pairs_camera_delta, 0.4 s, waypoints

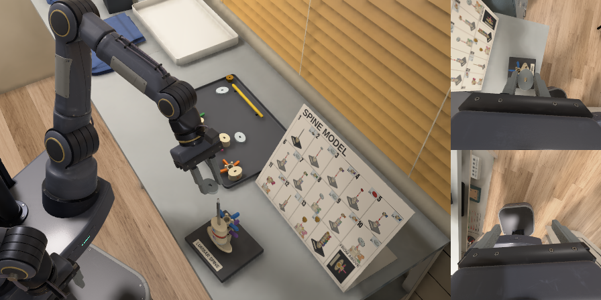R -336 315 968, 0 65 76, -53 65 -55, 110. L -35 81 1144, 32 86 41, -78 48 -40, 34. Base. Camera 1981, -1 -65 -76

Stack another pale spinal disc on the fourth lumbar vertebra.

L: position x=+19 y=+18 z=-13 rotation rx=+0.0 ry=+0.1 rz=-0.1 grip=-5 | base forward=+0 left=+0 turn_left=+0.0
